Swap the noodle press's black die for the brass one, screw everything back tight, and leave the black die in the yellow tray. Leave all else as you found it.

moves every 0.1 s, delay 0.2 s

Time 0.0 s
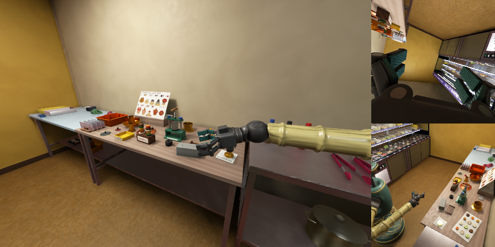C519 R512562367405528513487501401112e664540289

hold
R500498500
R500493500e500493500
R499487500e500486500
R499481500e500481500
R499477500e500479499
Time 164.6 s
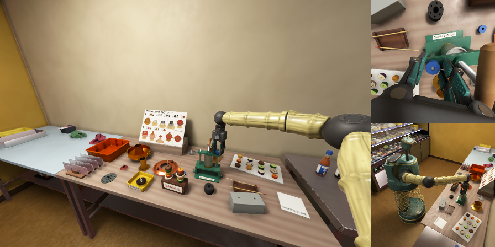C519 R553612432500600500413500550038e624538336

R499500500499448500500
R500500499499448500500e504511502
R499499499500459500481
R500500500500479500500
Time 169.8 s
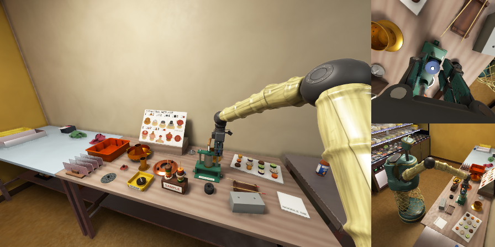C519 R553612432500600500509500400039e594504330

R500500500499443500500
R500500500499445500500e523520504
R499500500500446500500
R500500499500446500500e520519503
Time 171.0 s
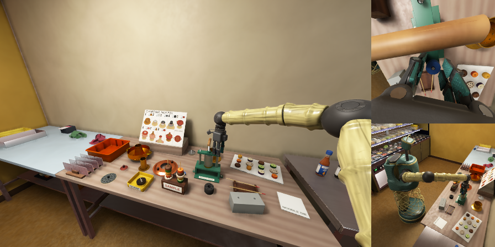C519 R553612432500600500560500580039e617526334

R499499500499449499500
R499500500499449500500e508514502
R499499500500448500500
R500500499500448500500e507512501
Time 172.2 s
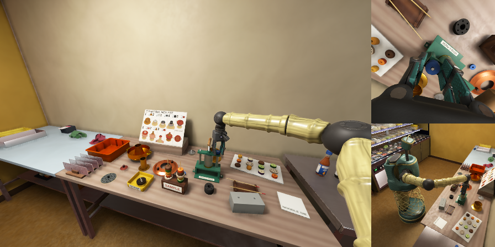C519 R553612432500600500402500482039e625542336

hold
hold
hold
hold
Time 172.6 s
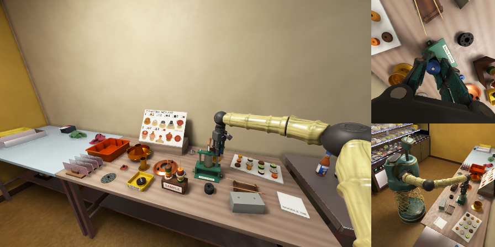C519 R553612432500600500410500457026e626543337

R499499499500522500504e499497500
R499499499500544500500
R499499499501550500500e496491499
R499499499501550500500
R499499499501550500500e496490498
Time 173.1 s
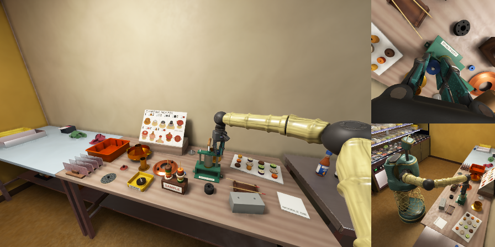C519 R553612432500600500400500498026e625542336

R499499499501550500500
R499499499501550500500e495489499
R499499499501551500500
R499499499501551500500e495489498
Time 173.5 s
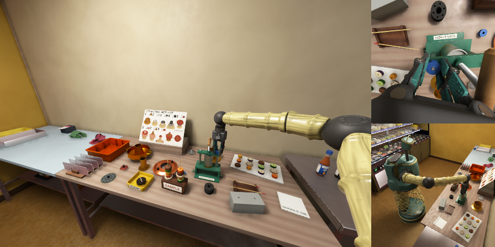C519 R553612432500600500427500568026e623537336

R499499499501551500500
R499499499501551500500e494487497
R499499499501551499500
R499499499501551499500e492486497
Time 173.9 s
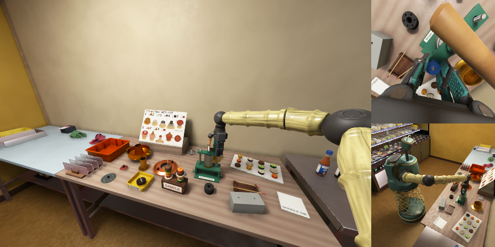C519 R553612432500600499507501600026e620531335

R499499499501552499500
R499499499501553499500e491485497
R499499499501553499500
R499499499501553499500
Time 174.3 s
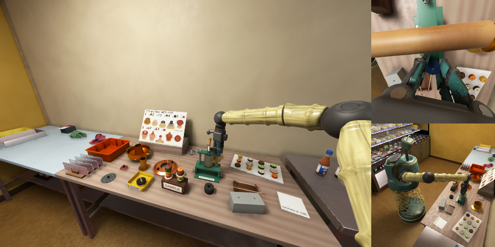C519 R553612432500600499569501572026e617527334

R499499499501553499500e487482495
R499499498501554499500
R499499498501553499500e484482496
R499499499500498500500
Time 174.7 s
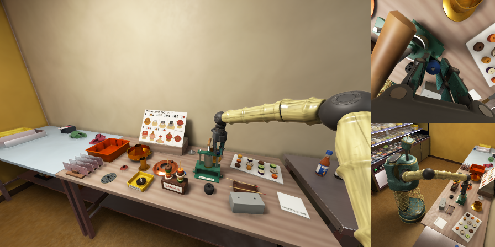C519 R553612432499600500600501499026e612520333

hold
hold
hold
hold
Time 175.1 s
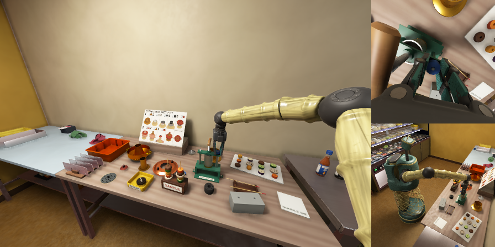C519 R553612432500600500599500490026e610517332

R499499500500509500500
R499499500500518500500
R499499500500515500500
hold
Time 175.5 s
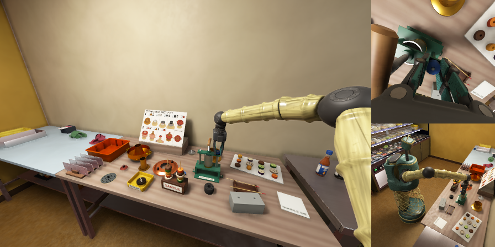C519 R553612432500600500598500481026e609517332

hold
R499499500500501500512
hold
hold
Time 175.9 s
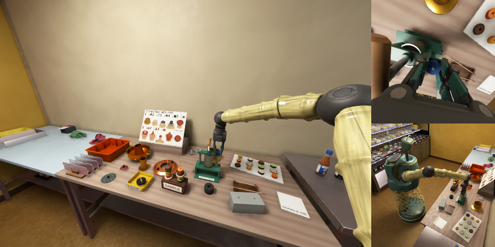C519 R553612432499600500596500474026e608516332

R500500499500501500500
R500500499
hold
hold
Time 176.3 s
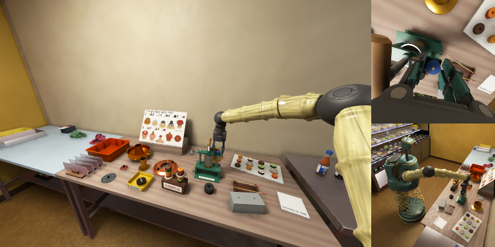C519 R553612432499600500596500473038e608516332

R499489500e503499498
R500476500500499500500
R500463499500494500500
R498456499500488500503
R494451500500483500500e499491493
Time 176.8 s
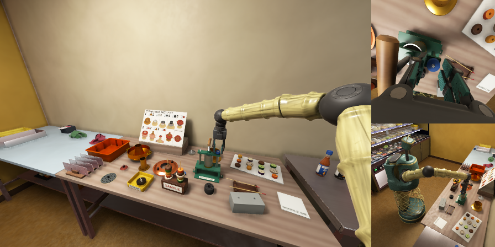C519 R553607432499600500596501473038e609515331

R488453500500479500500e497494497
R476461501500476500500e488494502
R462473501500474499500e480497508
R453491502500473499500e477503514
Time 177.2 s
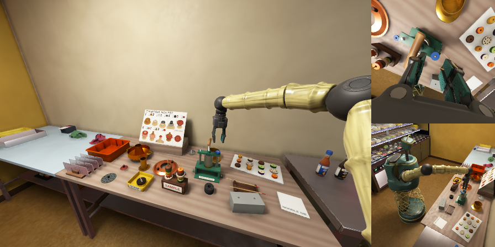C519 R550587433499600500600501498041e608510328

R451507502500472500500e476507518
R452518502500471500500e477511520
R454523502500471500500e478514520
R455526501500470500500e479517520
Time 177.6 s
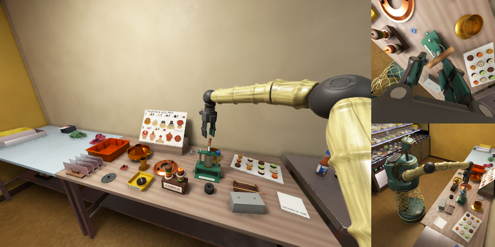C519 R532581433500600500592500539041e599511333

R456529501500470500500e480520520
R461533501500470500500
R465537501500469500500
R470541501500470501500
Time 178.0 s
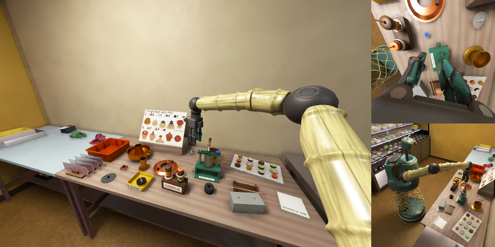C519 R512593434500600500565500576041e589518342

R475544500500470501500e491527517
R482547501501470500500e495530516
R488549501501471500500e496530515
R493550500500473500500e499530513
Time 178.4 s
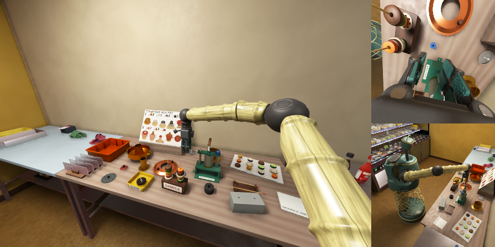C519 R498611434500600499524501597041e582529350

R496550499500474500500e501529511
R499550500500474500500e502529510
R500546500500476500500e502527508
R500535500500479500500
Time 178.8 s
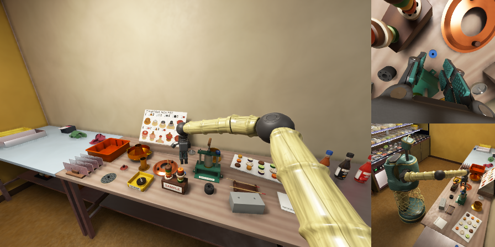C519 R494633434500600500481500598041e581542356

R500523500500483500500
R500510500501489500500
R500506499500494500500
hold
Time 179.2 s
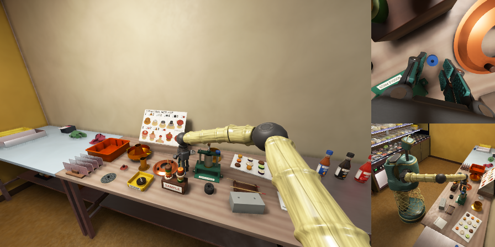C519 R494650434500600500448500586041e581552359

hold
hold
hold
hold
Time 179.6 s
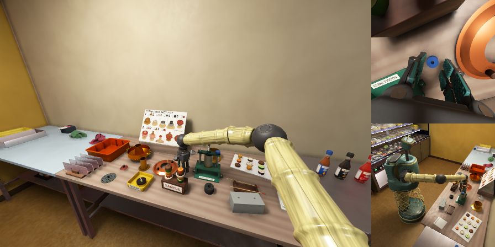C519 R494651434500600500445500584041e580552359

hold
R500508499500498500500
R500516498500496500500
R500518499500497500500e500511503
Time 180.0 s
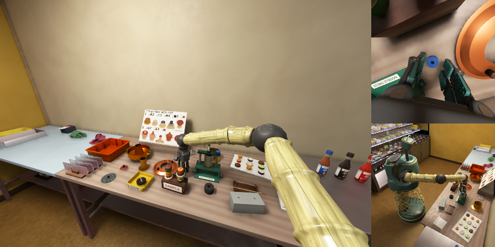C519 R494652434500600500445500583041e580553360

R499514500e501510502
R500507500
R500502500
R500499500501500500478
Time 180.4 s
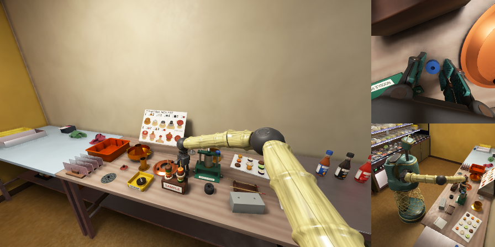C519 R494658433500600500442500582041e580557361

hold
hold
hold
hold
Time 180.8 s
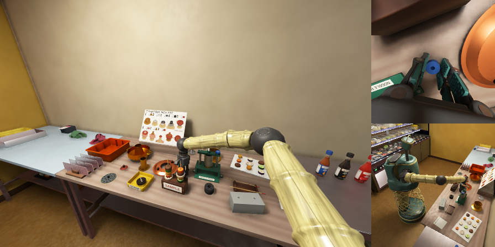C519 R494658434500600500442500582027e581557361

hold
R499489499500498500500
R499476499500494500500
R500463499499487500500e505485495
R501456499499480500500e507486495
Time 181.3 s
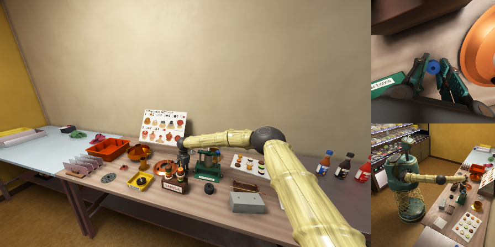C519 R494655433500600501440499580027e581555360

R502452501500476499500e508484493
R504451501500474499504e508484493
R508450501499472500500e509484493
R512453501499471500500e511485492
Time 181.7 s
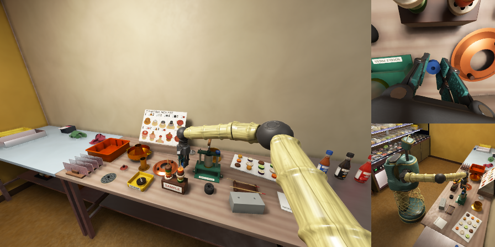C519 R495632434500600501415500553027e585547357

R517455503499470500500e513489492
R523457505499470499500e515491492
R530462506500470499500e520493491
R535466507500471500500e522495491
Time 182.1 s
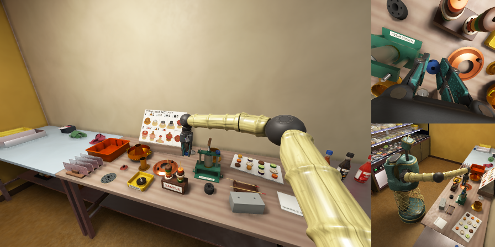C519 R501614435500600500401500516027e589542354

R537472507499472500500e521497491
R536477507499474499500e519499492
R527487505500478499500
R518495503500482500500
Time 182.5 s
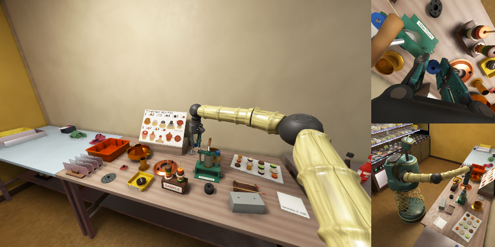C519 R519599439500600500405500468027e600540349

R510498502500488500500
R504499501500494499500
R501500500500497499500
hold
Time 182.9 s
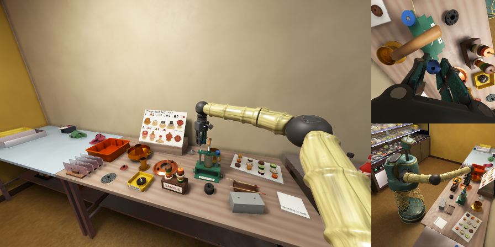C519 R524598440500600500413500450027e603540348

hold
hold
hold
R498507501
R498514502
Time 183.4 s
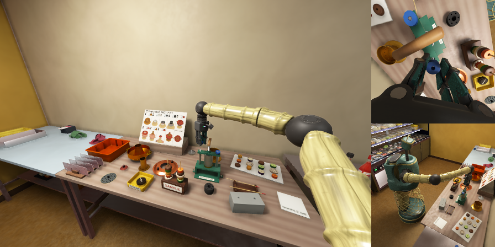C519 R525598440500600500414500449027e603540348

R499518502
R499516501e502510503
R499512500
R500507500
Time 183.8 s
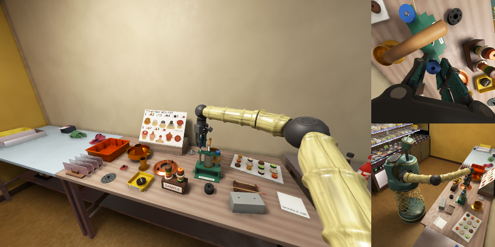C519 R524604440500600500414500449027e603542349

R500505500
R499505500
hold
hold
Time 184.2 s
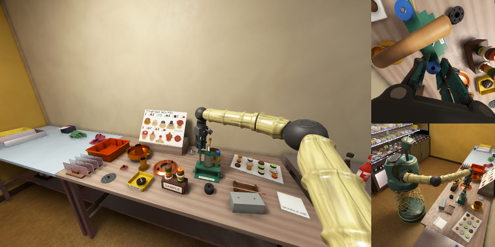C519 R524608441500600500414500449027e604545350

hold
R500503499
R500506499
R500508500
R499507500500504500500
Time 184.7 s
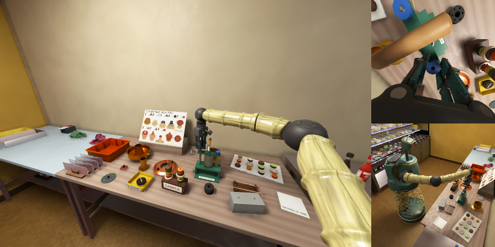C519 R524609441500600500414500449027e604545350

R499504499500522500500
R499502500501541500500e492478495
R499502500501550500500e486466492
R500502500501552500500
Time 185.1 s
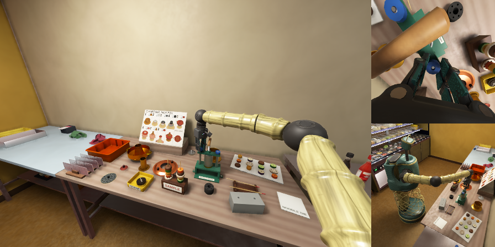C519 R524611441500600500407500462027e603545350

R500502500500552500500
R500502500500552500500
R500502500501551500500
R500502500501551500500e493488497
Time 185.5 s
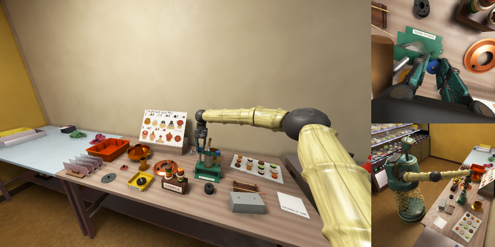C519 R524611441500600500408500539027e598533347

R500502500501552500500
R500502500501552500500
R500502500501553500500e490487496
R500502499501553500500
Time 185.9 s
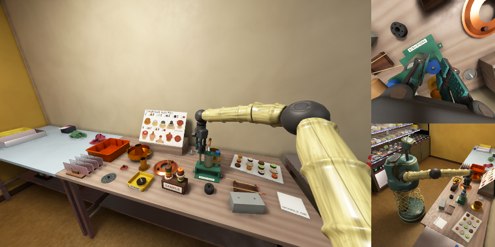C519 R524611441500600499462501592027e594527346

R500502499502554500500
R500502499501555500500e486484495
R500502499501554500500
R500502499501554499500e482484495
